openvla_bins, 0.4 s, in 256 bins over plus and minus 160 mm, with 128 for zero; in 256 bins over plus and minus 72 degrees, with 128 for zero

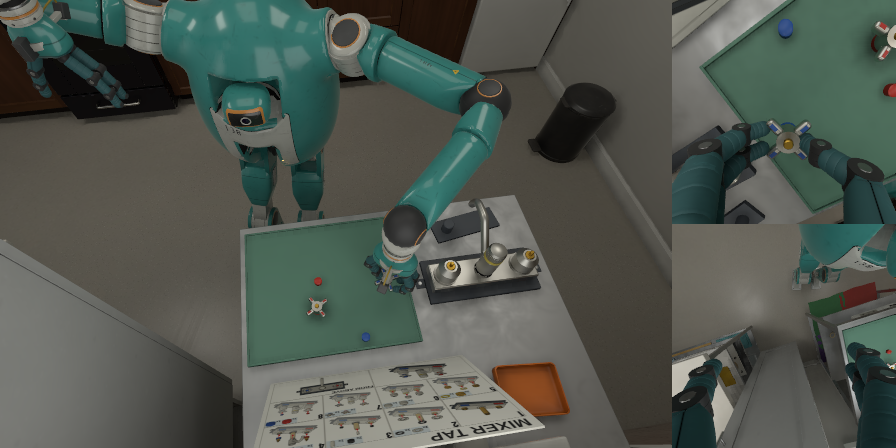R -478 -246 715, 1 50 86, 99 10 -8, 126, tips 0 -75 146, 12 74 147, -12 74 147. L 118 123 849, 1 51 86, -89 -39 24, 28, tips 0 22 145, 12 -22 146, -12 -23 146. Base. Camera 877, -1 -50 -86

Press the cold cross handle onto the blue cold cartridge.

128 128 128 128 128 128 255 128 128 128 128 128 128 128 128 128 192 99 101 128 133 137 26 128 128 128 128 128 128 128 128 128 128 128 128
